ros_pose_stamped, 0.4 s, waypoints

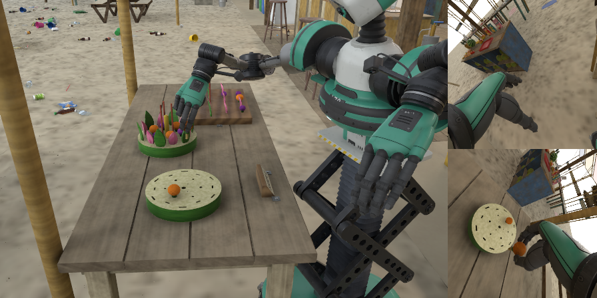R 478 -221 168, 28 -19 -94, 55 84 -1, 30, tips 15 23 124, 24 68 125, 6 68 125, -9 40 62, -21 40 56. L 349 399 281, -1 1 -100, -94 -34 0, 96, tips 15 12 123, 21 -106 124, 4 -106 125, -13 -107 122, -28 -104 102. Base. Camera 771 781 612, -34 -83 -45, -93 38 0
right_pose: {position: {x: 0.4776, y: -0.2206, z: 0.1681}, orientation: {x: 0.281, y: 0.944, z: -0.052, w: 0.166}}
right_gripper: {position: 0.0298}
right_thumb: {thumb_x: 0.0151, thumb_y: 0.0233, thumb_z: 0.1244}
right_index: {index_x: 0.0235, index_y: 0.0684, index_z: 0.1255}
right_middle: {middle_x: 0.0065, middle_y: 0.0679, middle_z: 0.1252}
right_ring: {ring_x: -0.0095, ring_y: 0.0404, ring_z: 0.0617}
right_little: {little_x: -0.0211, little_y: 0.0400, little_z: 0.0556}
left_pose: {position: {x: 0.3492, y: 0.3992, z: 0.2815}, orientation: {x: -0.820, y: 0.572, z: 0.004, w: 0.001}}
left_gripper: {position: 0.0960}
left_thumb: {thumb_x: 0.0151, thumb_y: 0.0120, thumb_z: 0.1231}
left_index: {index_x: 0.0211, index_y: -0.1057, index_z: 0.1242}
left_middle: {middle_x: 0.0040, middle_y: -0.1062, middle_z: 0.1253}
left_ring: {ring_x: -0.0125, ring_y: -0.1069, ring_z: 0.1215}
left_little: {little_x: -0.0281, little_y: -0.1044, little_z: 0.1022}
base: {forward: 0.0000, left: 0.0000, turn_left: 0.000}

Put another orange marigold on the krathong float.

right_pose: {position: {x: 0.5064, y: -0.1932, z: 0.1479}, orientation: {x: 0.277, y: 0.945, z: -0.052, w: 0.166}}
right_gripper: {position: 0.0148}
right_thumb: {thumb_x: 0.0152, thumb_y: 0.0269, thumb_z: 0.1234}
right_index: {index_x: 0.0240, index_y: 0.0667, index_z: 0.1249}
right_middle: {middle_x: 0.0064, middle_y: 0.0671, middle_z: 0.1244}
right_ring: {ring_x: -0.0095, ring_y: 0.0404, ring_z: 0.0616}
right_little: {little_x: -0.0209, little_y: 0.0400, little_z: 0.0555}
left_pose: {position: {x: 0.3493, y: 0.4004, z: 0.2809}, orientation: {x: -0.820, y: 0.572, z: 0.003, w: 0.000}}
base: {forward: 0.0002, left: 0.0006, turn_left: 0.000}
